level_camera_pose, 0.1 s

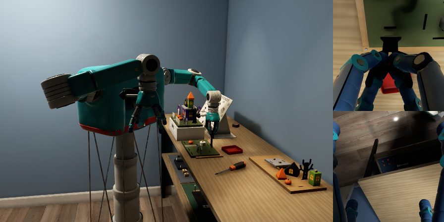R -63 294 1010, 0 100 1, 78 -1 63, 126, tips 0 -73 123, 72 0 123, 0 72 123, -72 0 123. L 267 526 1663, 0 100 1, -81 -1 59, 4, tips 0 9 122, 9 0 123, 0 -8 123, -8 0 123. Base. Camera 658, 0 23 97, 100 0 0
R484574502500600501578499563126t500500500i500500500m500500500r500500500 L567632666500600501419499559004t500500500i500500500m500500500r500500500 B500500500

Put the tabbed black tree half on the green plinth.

L567632666500600501419499559000t500492496i485498491m501515491r514498492
